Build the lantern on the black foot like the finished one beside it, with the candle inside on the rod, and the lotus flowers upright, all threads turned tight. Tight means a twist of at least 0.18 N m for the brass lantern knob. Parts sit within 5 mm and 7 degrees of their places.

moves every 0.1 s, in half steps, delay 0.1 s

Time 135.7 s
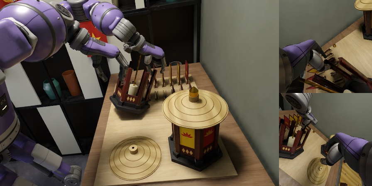C533 R466570387501600500598499518034t515522624i521572625m504571625r488572622e433520307 L501597437499599510400500492015t515474624i515432626m506457574r490460566e427527484

L484502488493500498500
L486504488493498498500
L486504488t504482496
L486504490496500499500
L489506491493500498500
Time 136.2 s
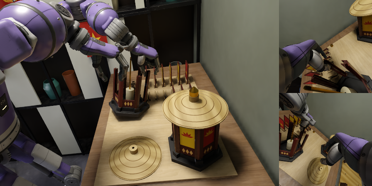C533 R466570388501600500598499518034t515522624i521572625m504571625r488572622e433520307 L495596434499600506400500491016t515475624i515432626m506457574r490460566e425527486

L493508492
L496508495t503478495
R504502501 L501508496497498499500t503477494
L501506497t503476494
L501506497497500497500t503475494
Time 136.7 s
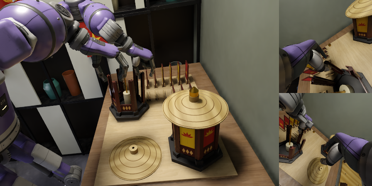C533 R466570387501600500598499517034t515522624i521572625m504571625r488572622e433520307 L490596432499600502400500491019t516479625i515432626m506457574r490460566e423528488

L501506497497500497500t503474493
L503506497t502473493
L503506497497498499500t502473492
L501506496t502473492
L501506496
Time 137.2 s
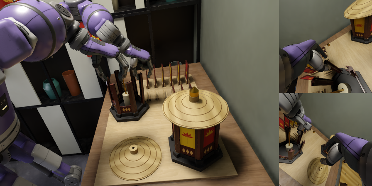C533 R466570388501600500598499517034t515522624i521572625m504571625r488572622e433520308 L488596430500600500400500491016t515476625i515432626m506457574r490460566e423528489

L501506496499500498500
L501506496t504480494
L499504496t504483495
L501504496t505486496
L503504497t505489497
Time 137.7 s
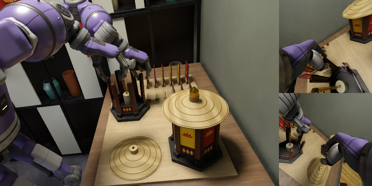C533 R466570388501600500598500518034t515522624i521572625m504571625r488572622e433520308 L486597430500600500400500491007t514466622i515432626m506457574r490460566e422529490

Lt504491497
Lt504493498
Lt504495499
Lt504497499
Lt504499500
Lt503500500
Lt502501500
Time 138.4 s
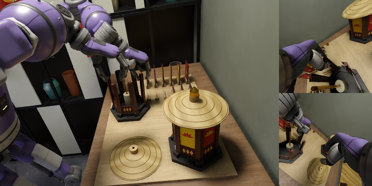C533 R466570388500600500598500517034t515522624i521572625m504571625r488572622e433520308 L486597429500600499400500491007t516467623i515432626m506457574r490460566e422529490

Lt501502500
Lt501502500
Lt500503501
Lt500509501i500494500
Lt499511501
Lt498509501
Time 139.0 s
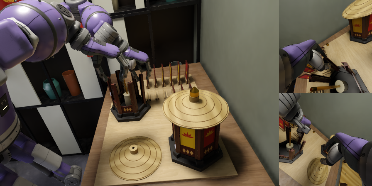C533 R466570388500600500598500517034t515522624i521572625m504571625r488572622e433520308 L486597429501600499400501491016t517474624i515429626m506457574r490460566e423529490

Lt498504500
hold
hold
hold
hold
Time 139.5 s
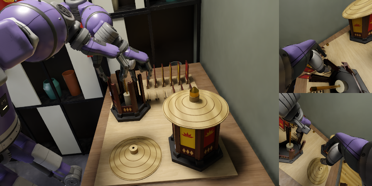C533 R466570388500600500598500517034t515522624i521572625m504571625r488572622e433520308 L486597429501600499400500491024t515480624i515426626m506457574r490460566e423529490

L500496500
L500492500e498490501
L500482500e496486501
L500474500e496486501
L500468500e494482502
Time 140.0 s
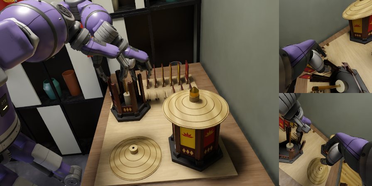C533 R466570388500600500598500517034t515522624i521572625m504571625r488572622e433520308 L486596429500600499400500491024t515480624i515426626m506457574r490460566e422528490

L498468501
L500464500
L500470500
L500476500
L500484500
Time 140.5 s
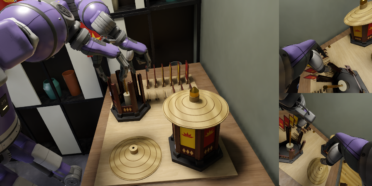C533 R466570388500600500598500517034t515522624i521572625m504571625r488572622e433520308 L486587429501600499400501491024t515481624i515426626m506457574r490460566e421524490

L500492500
hold
hold
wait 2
L497498509497500499500t500495500i500505500
L493494523496502499500i500506500
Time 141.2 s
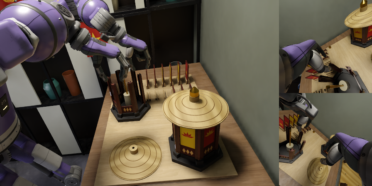C533 R466570387500600500598500517034t515522624i521572625m504571625r488572622e433520308 L486585430501600499400501491023t515480624i515427626m506457574r490460566e420523491

L485492551494504500500t500495500
L474496576492504501500t500496500i500506500e432516562
L463512586489504499500t500496500i500506500e415524568
L451528581487506500500t500496500i500506500
L437548565487506500500t499496500i500506500
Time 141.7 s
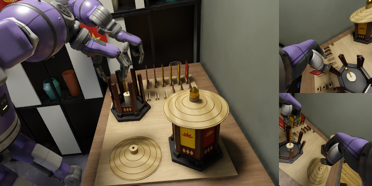C533 R466570388500600500598500518034t515522624i521572625m504571625r488572622e433520308 L480585445501600492400501495012t516473624i516435626m506457574r490460566e407527502

L428566544487506500500t499496500i500506500
L428578532487506500500t500496500i501506500
L433588526486506502500t500496500i501507500
L449598519486506502500t500496500i501507500
L470604512487506500500t500495500i500506499
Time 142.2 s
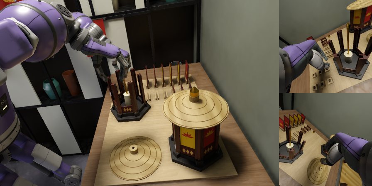C533 R466570388500600500598500518034t515522624i521572625m504571625r488572622e433520307 L461607456500598479400500501001t515467624i516445626m506457574r490460566e382540514

L489608506489506499500t500495500
L497606499490506501500t500495500
L498592494492504501500t500495500
L498566494494502500500t500495500
L498538494t500498500
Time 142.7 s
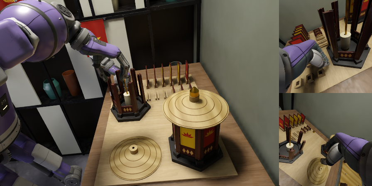C533 R467570388500600500598500517034t515522624i521572625m504571625r488572622e433520308 L459630455498596471400500505000t515461625i517448625m506457574r490460566e386545513

L501518496t501491497i502509497m500500499r500500499
Lt500495498i501506498m500500497r500500497
hold
L500500500m500500497r500500497
Lm500500497r500499498
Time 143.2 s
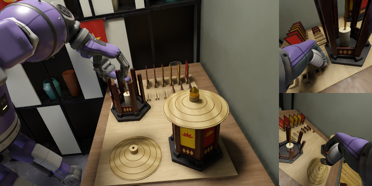C533 R466570388500600500598500518034t515522624i521572625m504571625r488572622e433520308 L459634455498595470400500505000t515460624i517449625m506457570r490459562e388548512

Lt501496499i501504499r500499498
hold
Lr500500499
Lt500496498
hold
L499500498
L499500496
L498500492500498500500
L496500489500496500500
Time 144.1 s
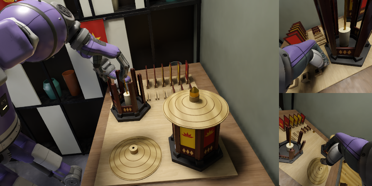C533 R466570388500600500598500517034t515522624i521572625m504571625r488572622e433520308 L459634454499595470400500505000t515461624i517449625m506457569r490459561e388548512

L493500485500492500500
L493500485500490500500
L491500484500490500500t501492497i501508497
L488500481500490500500t503482493i504519492m500500499
L486500475498490501500t504473488i506529485m500499498r500499498
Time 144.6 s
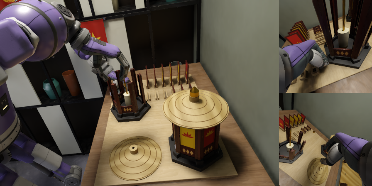C533 R466570388500600500598500518034t515522624i521572625m504571625r488572622e433520308 L458634452501596471400500498000t514460624i517448626m506457569r490459561e388549512

L484500471498490501500m500500497r500499497
L483500468496492501500m500500497
L481502462496492501500m500500497r500499497
L482502457496494501500
L481500456496494501500m500499498
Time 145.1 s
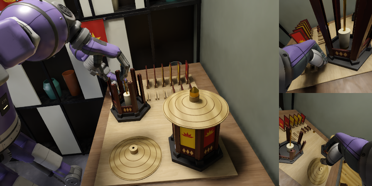C533 R467570388500600500598500518034t515522624i521572625m504571625r488572622e433520308 L456634451505596473401501485000t513453622i516445626m506456565r490458557e388551512

L483502455494494502500
L484502457494494502500
L483500455494494502500
L484500457496496501500
L486500458496498501500
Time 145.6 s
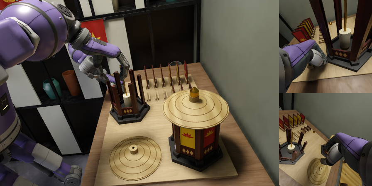C533 R466570388500600500598500518034t515522624i521572625m504571625r488572622e433520308 L454634447508596473403501474000t512452622i516445627m506455563r490457556e391553510

L488500464494500502500
L490500468
hold
hold
hold
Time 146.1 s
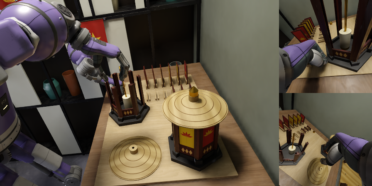C533 R466570388500600500598500517034t515522624i521572625m504571625r488572622e433520307 L453634445509596473404501472000t512453622i516445626m506455563r490457556e392554510

L496500482498504501500
hold
hold
hold
Li506531484
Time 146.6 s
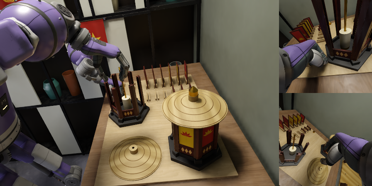C533 R466570388500600500598500517034t515522624i521572625m504571625r488572622e433520307 L453634443508596472404500473000t512453622i516446626m506455563r490457556e393554510

hold
hold
hold
hold
Lt505484493i504524489m500499498r500499498
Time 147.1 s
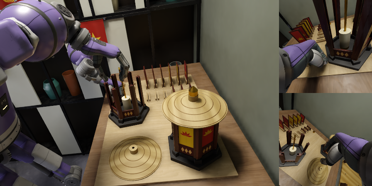C533 R466570388500600500598500517034t515522624i521572625m504571625r488572622e433520308 L452634443508596472404500473000t512454622i517448626m506455563r490457556e393555509

Lt504493497i503515494m500499497
Lt503502500i501506498r500499498
Lt502503500i500504499m500500501r500500501
L500498494m500501504r500501503
Lt501500499m500501505r500502504
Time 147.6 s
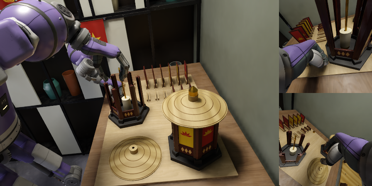C533 R466570388500600500598500517034t515522624i521572625m504571625r488572622e433520308 L452634443508596472404500473000t513458623i518448626m506454561r490456554e393555509

L499500498m500501505r500502504e508496498
L498500494r500501503
L497500490500498500500
L494500487500496500500m500500501
L493500483500496500500
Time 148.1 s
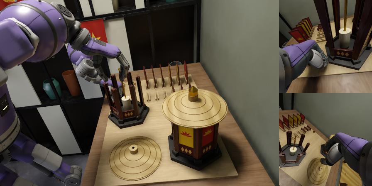C533 R466570388500600500598500517034t515522624i521572625m504571625r488572622e433520308 L452634442508596472404500473000t513459622i518448626m506456567r490458560e394554509

L491500480498496501500
L490500476498496501500t502490497i502513495m500501501r500501501
L489500474t504480492i505524489m500501500r500501500
L491502471498498501500t504476489i506531484m500500498r500499498
L490502470498498501500t504479490m500500497r500499497
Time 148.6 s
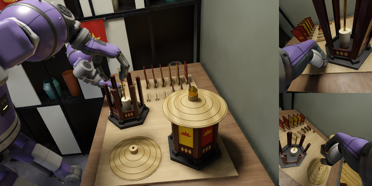C533 R466570388500600500598500518034t515522624i521572625m504571625r488572622e433520308 L451634440510596473405501468000t514455621i517446626m506456568r490459560e396556508

L490502468498498501500m500500497
L489502466498498501500m500499497r500499498
L489502466496500501500t506480491
L490502463496500501500
L490502461497500503500r500500499
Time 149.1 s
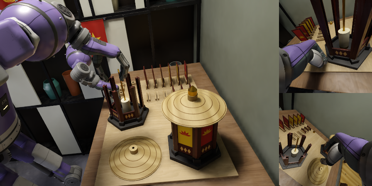C533 R466570388500600500598500518034t515522624i521572625m504571625r488572622e433520308 L449634437512596474407501463000t512452621i516445626m506455563r490457557e399559506

L489502459497500503500i507533484
L491504459496500501500
L491504459
L493504466496502501500
L495502472
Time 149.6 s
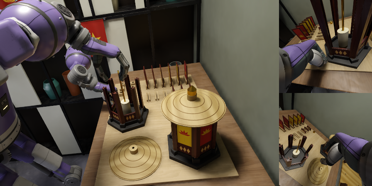C533 R466570388500600500598500517034t515522624i521572625m504571625r488572622e433520308 L448634433513596475409501460000t512451621i516444627m506455563r490457556e403562503

L494500483
L491498490
L489494499
L492494507
L496496508t507482491i506527486m500499499r500499499
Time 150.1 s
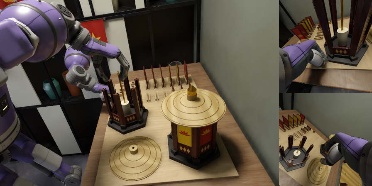C533 R466570387500600500598500517034t515522624i521572625m504571625r488572622e433520307 L446633431512596473408500460000t511453622i516448626m506455563r490457556e403562503

Lt506490495i504518492m500499497r500499498
L501500502t505499499i503509497
Lt504504500i502503499m500500499r499500500
Lm500501503r500501503
Lm500502505r500502504
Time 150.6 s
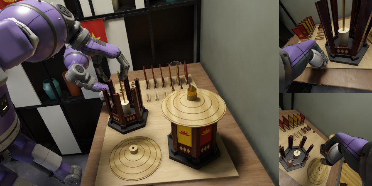C533 R466570388500600500598500517034t515522624i521572625m504571625r488572622e433520308 L446633432512596473408500461000t513457622i518448626m506454561r490456554e401561504

Lt501501500i500503499m500501505r500502504
Lm500501504r500501503
Li501502500
L508496504t501503500i501499500m500500503r500500502e506488500
L518488509504502501500t501509501i500493501m500500505r500501504e507482502
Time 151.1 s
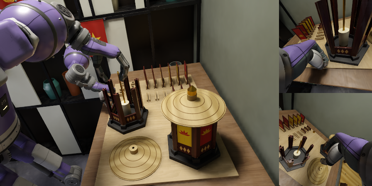C533 R466570388500600500598500517034t515522624i521572625m504571625r488572622e433520308 L446633432512596473408500461000t513459622i519448626m506456567r490458559e401561504

L538478519509506503500t501512501i499487501m500500506r500501505e507474502
L558472530514510506500t500510502i498488501m500500505r500501505
L578466540518512509500t500505501
L588462545521514508500i498498499
L593460546523516507500t501500500i498500499
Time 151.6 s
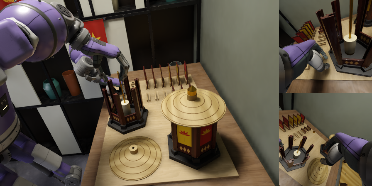C533 R466570388500600500598500517034t515522624i521572625m504571625r488572622e433520308 L460626439506598483405500467010t514471623i517436627m506456574r490460566e405552504

L592462544523516507500e530462488
L592470537523516505500t501499501i499500500e539468479
L596480530523514505500e548478468
L600492518523514505500e560488453
L605502506522516503500e566494443
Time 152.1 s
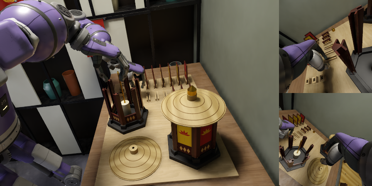C533 R466570388500600500598500517034t515522624i521572625m504571625r488572622e433520308 L482619449499600502402500480009t515470624i516436626m506456574r490460566e413546500

L607512499524516503500e568502432
L606516495523516501500e568508423
L601520495523514501500e563514416
L591522496521514500500e552520420
L570520496516510499500e537520433
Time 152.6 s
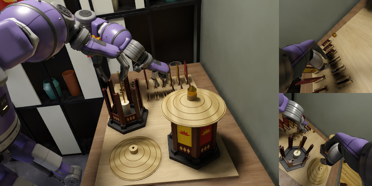C533 R466570388500600500598500517034t515522624i521572625m504571625r488572622e433520308 L509621450497598522400499493009t515470624i516436626m506456574r490460566e430546481

L546522498512508498500e524520450
L523520499
L509512501
hold
hold
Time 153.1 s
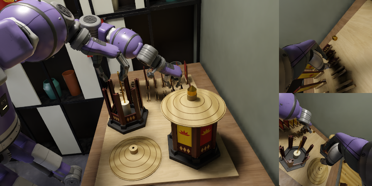C533 R466570388500600500598500518034t515522624i521572625m504571625r488572622e433520308 L520625450499595530400500499009t515470624i516436626m506456574r490460566e436550470

hold
hold
Lt500499500
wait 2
L499512498t500496500i500506500
L499524498502500499500t500495500
L499526498i500506500
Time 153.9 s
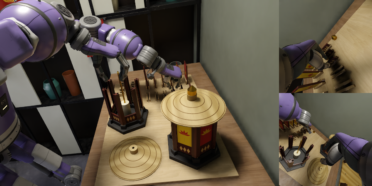C533 R466570388500600500598500517034t515522624i521572625m504571625r488572622e433520308 L520627450500595531400500499005t515467624i516439626m506456574r490460566e435551470

L499518498t500495500i501507500
Lt500496500i501506500
L500502500t500496500i501506499
Lt500499500
Lt500495498i501508497m500500499r500500499
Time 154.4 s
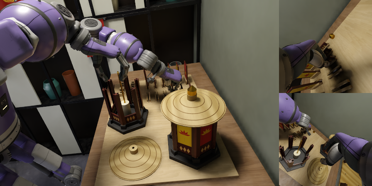C533 R466570388500600500598500517034t515522624i521572625m504571625r488572622e433520308 L520630450500595531400500499000t515463625i516445626m506456574r490460566e436553469

L500494500t501491497i502511497m500500497r500500497
L500484500
L497466499500506500500t501491497m500500497r500500497
L491450497500512500500m500500497r500500497
L479436492498522501500t501492497m500500497e483454545
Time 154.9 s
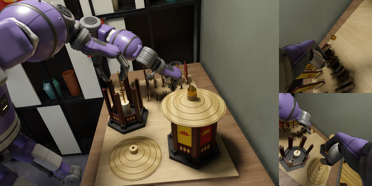C533 R466570388500600500598500518034t515522624i521572625m504571625r488572622e433520308 L520625449501595531400500502000t515462624i517447626m506456571r490460562e435551470

L465428490498530501500m500500497r500500497
L451428484496536499500
L443428481496538499500m500500497r500499497
L438428478496540501500
L438428476496540501500
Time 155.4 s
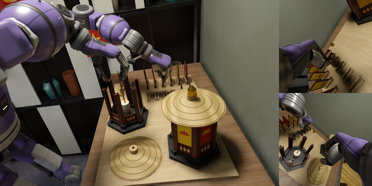C533 R466570388500600500598500518034t515522624i521572625m504571625r488572622e433520307 L509607446511596527405502531000t515462624i517447626m506456566r490459558e427540485

L438430478496538501500m500499498r500499499e455462544
L438432478496538501500e454462540
L438436478496540501500
L434444477497540503500
L428456473497538503500
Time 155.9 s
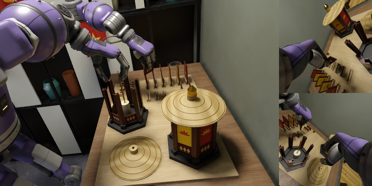C533 R466570388500600500598500518034t515522624i521572625m504571625r488572622e433520307 L493589440519596519422503562000t515462624i517447626m506455564r490458557e415531498

L421468471497538503500
L417478470496538501500
L412484470496540501500e459498524
L414488469497538503500t503492498i501508497r500499500
L424492472497534503500
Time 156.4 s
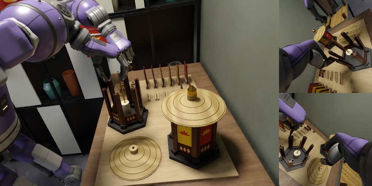C533 R466570388500600500598500518034t515522624i521572625m504571625r488572622e433520307 L469582431524597509450504587000t515462624i517447626m506455564r490458557e402530506

L442502477499526503500
L463508485499518503500
L483510493
L495508497
hold
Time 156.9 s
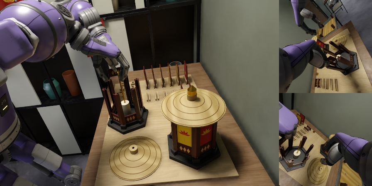C533 R466570388500600500598500517034t515522624i521572625m504571625r488572622e433520308 L460583427524597505463505593000t516462624i517447626m506455564r490457557e399532508

hold
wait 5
L499502498
L501506497500498500500
L501508497
L500508500
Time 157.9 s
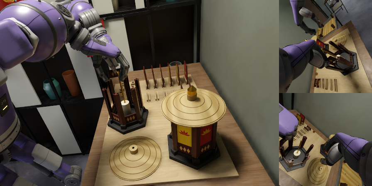C533 R466570388500600500598500517034t515522624i521572625m504571625r488572622e433520308 L461584427523597505462505592000t516462624i517447626m506455564r490457557e399532508

L503508501
L503510503
L503512501
L500510500
L500506500
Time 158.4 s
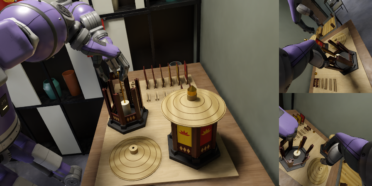C533 R466570388500600500598500517034t515522624i521572625m504571625r488572622e433520308 L461587427523597505462505592000t516462624i517447626m506455564r490457557e399533508

hold
hold
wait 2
L498508501500500494500
L496518501499500490500
L494542500498498488500
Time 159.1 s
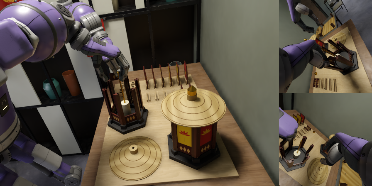C533 R466570388500600500598500517034t515522624i521572625m504571625r488572622e433520308 L461587427525597505462505592000t516462624i517447626m506455564r490457557e399533508

L496564499498498488500
L496582499498500492500
L498584501t502491497i500508497e511526494
L500564500
L500538500
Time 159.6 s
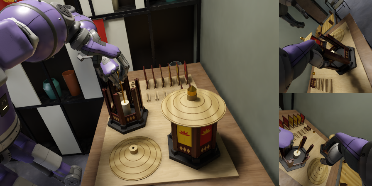C533 R466570388500600500598500517034t515522624i521572625m504571625r488572622e433520308 L460604427532595503462510592000t516462624i517447626m506455564r490457557e399540509

hold
L500504500
hold
hold
hold
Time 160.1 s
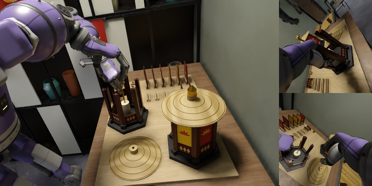C533 R466570388500600500598500517034t515522624i521572625m504571625r488572622e433520308 L460609427532595503462510592000t516462624i516446626m506455564r490457557e400542508

hold
R504496499500504500500 Lt501496499i500504499
R510492499500508500500 Lt499500500i500501500
R521484500500514500500 Lt500501500i500499500
R532480500500522500500 L500498500t500502500i500499500
R540478500500530500500 L500490500t501502500i500498500
